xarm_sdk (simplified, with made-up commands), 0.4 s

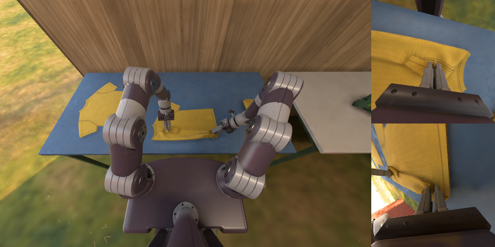R 367 -191 32, -3 67 -74, 6 -74 -67, 11. L 386 115 43, -42 -2 -91, -4 100 0, 9. Base. Head 0 60. Camera 10 -1 753, 50 0 -87, 0 -100 0
right.set_servo_cartesian([366.8, -191.0, 31.9, -137.9, -1.1, 4.0])
right.set_gripper_position(101)
left.set_servo_cartesian([385.8, 114.8, 43.4, -179.8, -24.7, -177.7])
left.set_gripper_position(79)
base.move(0.0, 0.0, 0.0)
head.move(0.0, 60.0)

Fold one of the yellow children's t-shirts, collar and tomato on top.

right.set_servo_cartesian([369.2, -213.1, 34.0, -137.9, -1.1, 4.1])
left.set_servo_cartesian([406.7, 115.4, 54.8, -179.6, -19.2, -177.8])
left.set_gripper_position(85)
base.move(0.2, 0.0, 0.0)
